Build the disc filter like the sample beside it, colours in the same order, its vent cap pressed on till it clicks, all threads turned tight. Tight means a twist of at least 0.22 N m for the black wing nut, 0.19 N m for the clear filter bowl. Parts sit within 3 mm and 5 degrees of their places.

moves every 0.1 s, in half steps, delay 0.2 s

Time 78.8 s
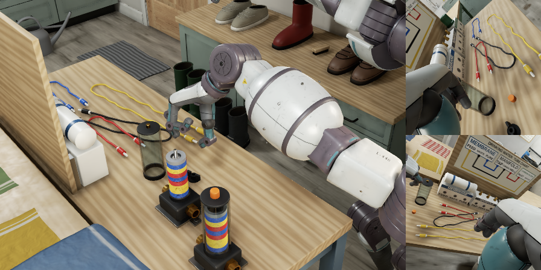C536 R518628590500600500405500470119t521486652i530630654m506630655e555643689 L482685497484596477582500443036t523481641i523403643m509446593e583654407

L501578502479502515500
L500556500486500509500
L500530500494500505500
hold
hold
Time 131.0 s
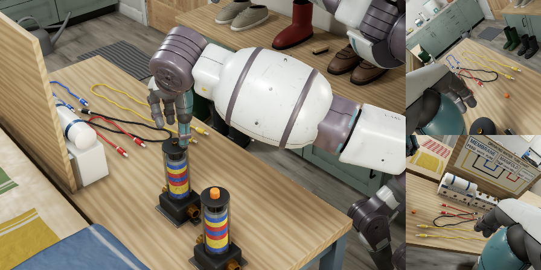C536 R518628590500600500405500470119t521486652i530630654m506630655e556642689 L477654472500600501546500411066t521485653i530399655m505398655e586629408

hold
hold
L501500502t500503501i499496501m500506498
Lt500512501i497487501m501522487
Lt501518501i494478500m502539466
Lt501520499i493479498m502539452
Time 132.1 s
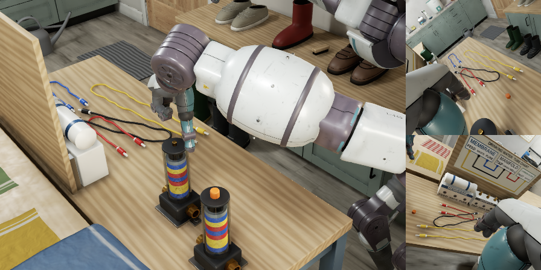C536 R518628590500600500405500470119t521486652i530630654m506630655e556642689 L477655472501600501547500412083t521513652i522374654m509446595e586629408

L499502508500498500500t500490502i500505502
L498504525500494500500t500487502i500509502e498490504
L497514549498490501500t500485501i500511501
L497528568498484501500t500488500i500509500
L498544578500478500500t500489500i500509500e495496507
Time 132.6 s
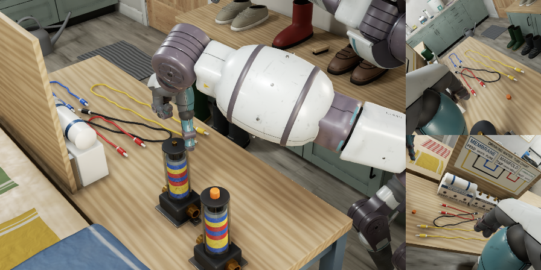C536 R518628590500600500405500470119t521486652i530630654m506630655e556642689 L476655476501600501550500413071t521504653i522378655m509446593e586627409

L497550581500474500500t500490500i500509500
L497554581501472502500t500490496i499511500
L499556579501470502500t501490488i500511494
L499560574501468502500t502490483i501511488e487482519
L500566571501468502500t502493485i503510484e485478523
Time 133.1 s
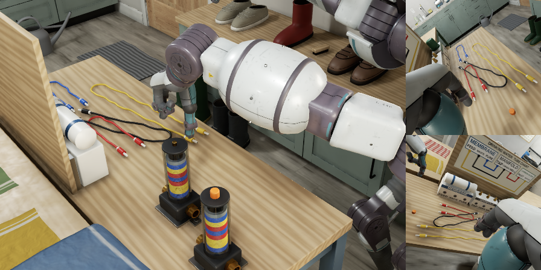C536 R518628590500600500405500470119t521486652i530630654m506630655e556642689 L476668497501600500567499426046t522486651i521394654m509446593e583626412

L497572562500470503500t502496490i503508486e482484525
L498584554500470503500t501495496i502503492e478496526
L498586541501472502500i501503497e481502521
L500586528501476502500i500501499e480510520
L501578517500482500500t500502500e483510517
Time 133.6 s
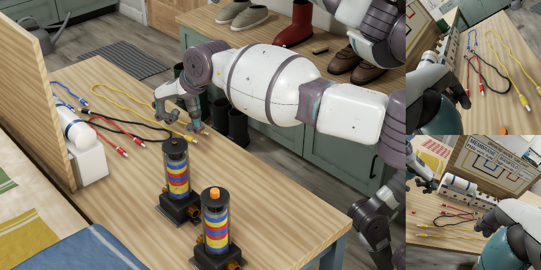C536 R518628590500600500405500470119t521486652i530630654m506630655e556642689 L475689514501600500587500450027t525474633i525408635m509446593e577623419

L501562510500488500500t500499500i500501500
L500538503500492503500i501504500m500500499
L500516500t500499500i500501500m499500500
L502502499500500500500
Lm500500501
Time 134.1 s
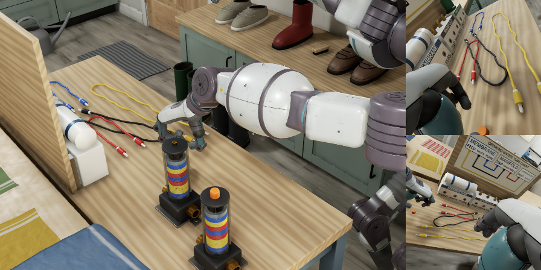C536 R518628590500600500405500470119t521486652i530630654m506630655e556642689 L475703517500600500592500460024t524473633i525412635m509446592e575626421

hold
L499508498t500497500i501503500
L499522496t500495500i501505500
L499536496
L500544497t500497500i500505501
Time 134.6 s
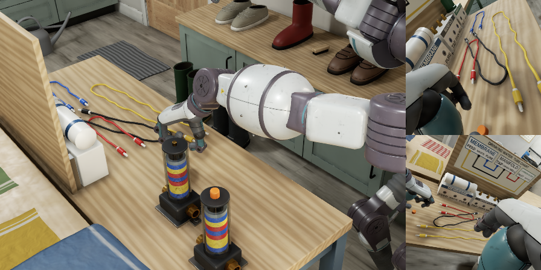C536 R518628590500600500405500470119t521486652i530630654m506630655e556642689 L475704517500600500591500459023t524472633i525412635m509446593e575627421

L500544497t500498500i500504501e494516502
L500536500i500505500e496514501
L500520500t500498500i501506500e499510498
Lt500497500i501505500
Lt500496500i501505500
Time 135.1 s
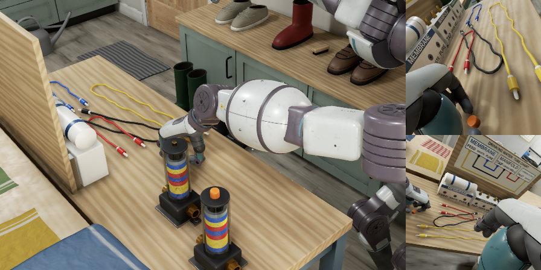C536 R518628590500600500405500470119t521486652i530630654m506630655e556642689 L475714516500600500591500459014t525467633i526421635m509446593e573632421

L500504500t499496500i500505500
Lt499496499i500505500
Lt500497500i500504501
Lt500501499i500501500
Lt501498499i501502499m500500498
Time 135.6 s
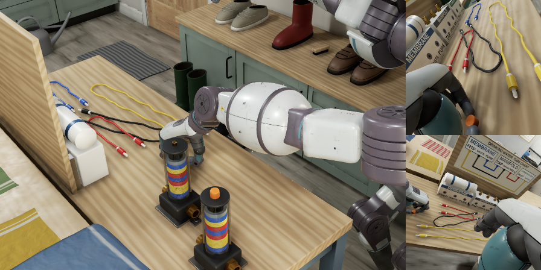C536 R518628590500600500405500470119t521486652i530630654m506630655e556642689 L475715516500600500591500460006t524463633i527427635m509446593e573632421

Lt501495497i501504497m500501496
L502492499t501494498i501505498
L500472500t501493498i501506498m500500496
L500442497m500500496
L499420493i501507498m500500496e513454500
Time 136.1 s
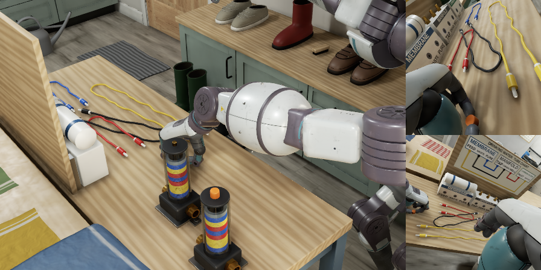C536 R518628590500600500405500470119t521486652i530630654m506630655e556642689 L475714516500600500591500460004t524462632i527428634m509446590e574631420

L500406487m500500496e519450495
L500402479m500500496e522452492
L499404467
L498410457t500493498m500500496
L499416446e532470479
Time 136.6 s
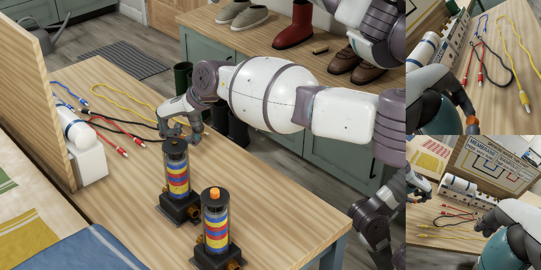C536 R518628590500600500405500470119t521486652i530630654m506630655e556642689 L475691512500600500591500459004t525462633i527429635m509446583e579620418

L497420437
L498428429i501507496m500498498
L498436423
L499444418e534492472
L498448413e532494473
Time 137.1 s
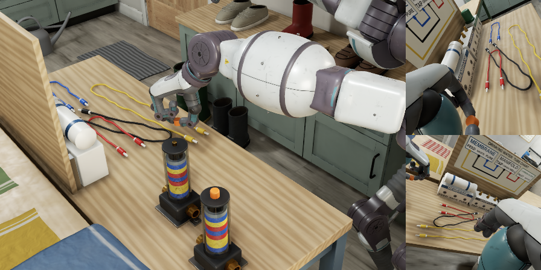C536 R518628590500600500405500470119t521486652i530630654m506630655e556642689 L475670496500600500591500459004t524462633i527429635m509445579e588615411

L496454412e532498473
L496464412e529500476
L498482426e522506479
L499508449
L498520473
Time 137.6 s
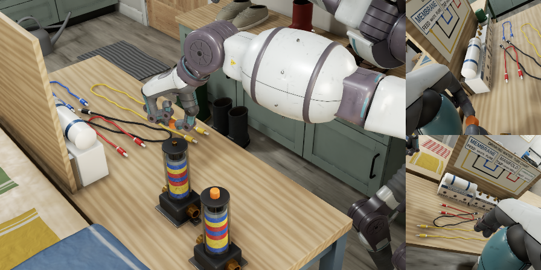C536 R518628590500600500405500470119t521486652i530630654m506630655e556642689 L474658473500600501591500459005t524462633i527429635m509444578e596615404

L499514490
hold
hold
hold
L498502501
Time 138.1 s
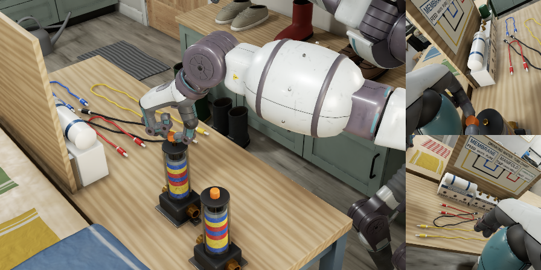C536 R518628590500600500405500470119t521486652i530630654m506630655e556642689 L474660468500600501591500459005t524462633i527429635m509444578e597617402

L498506504
L501508507
L502506509
L502506509
L502506509
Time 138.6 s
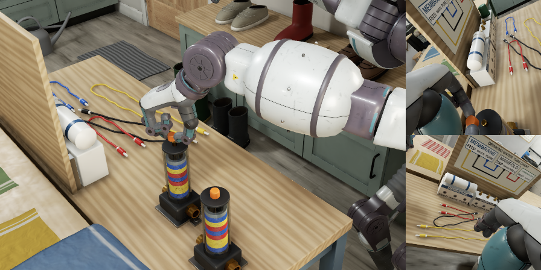C536 R518628590500600500405500470119t521486652i530630654m506630655e556642689 L474661469500600500591500459005t524462633i527429635m509444578e597617402

L502508509
L501508507
L500510506
L500510503
L500510500
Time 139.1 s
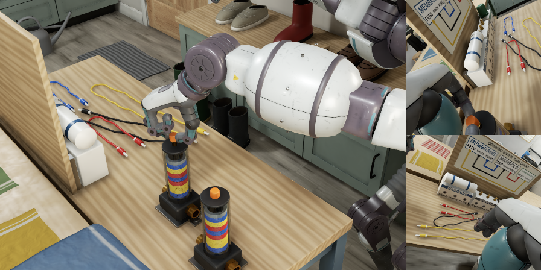C536 R518628590500600500405500470119t521486652i530630654m506630655e556642689 L474663471500600500591500460005t524462633i527429635m509444578e596618403

L500510500
L500510500t502493498
L500510500
L500508500
hold
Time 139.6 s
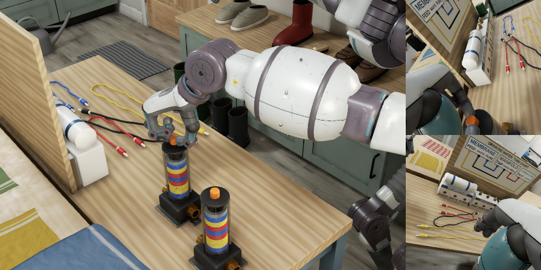C536 R518628590500600500405500470119t521486652i530630654m506630655e556642689 L474666471500600500591500460005t524462634i527429635m509444578e596619402

hold
hold
Lt501496499i501503499
Lt501500500i500501500
Lt500501500i500499500
hold
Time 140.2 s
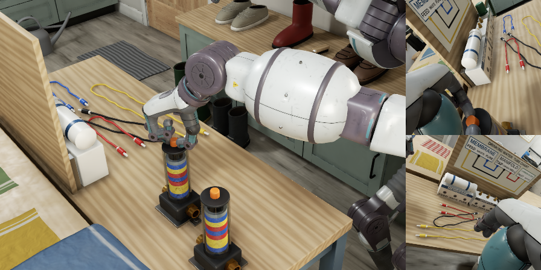C536 R518628590500600500405500470119t521486652i530630654m506630655e556642689 L474666471500600500591500460006t525462634i527429635m509444578e596619402

Lt500501499i500499499
Li500499500
Lt500505501i499495500m500500501
Lt500507501i499491500m500501506
Lt499504500m500500507
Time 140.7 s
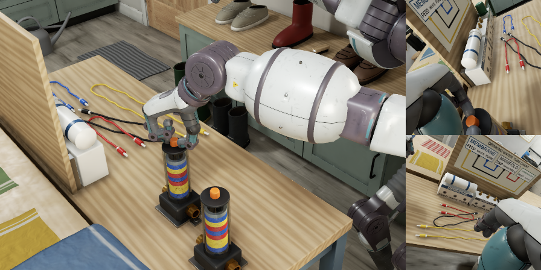C536 R518628590500600500405500470119t521486652i530630654m506630655e556642689 L474666471500600500591500459009t525464633i527427635m509444579e596619402

Lt499499499m500500507
Lt500496499m500500507
Lm500501506
Lt500498500m500501505
hold
